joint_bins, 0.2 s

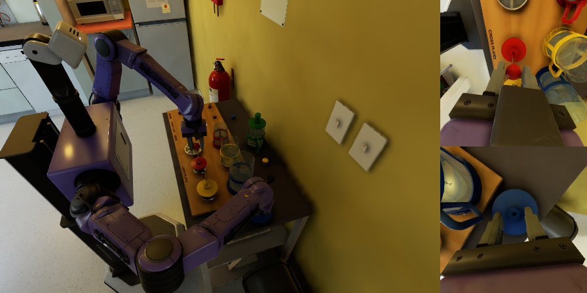R joints 112 58 57 96 89 64 -32, 577 -273 38, 25 26 -93, 71 -70 -1, 42. L joints 160 -4 39 106 7 -66 141, 403 6 160, 0 1 -100, 98 -20 0, 35. Torso joints 666. Base. Camera 321 -675 818, 19 69 -70, 96 -29 -3

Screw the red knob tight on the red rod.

128 128 128 128 128 128 128 113 129 129 127 130 127 131 127 66 128 128 128 128
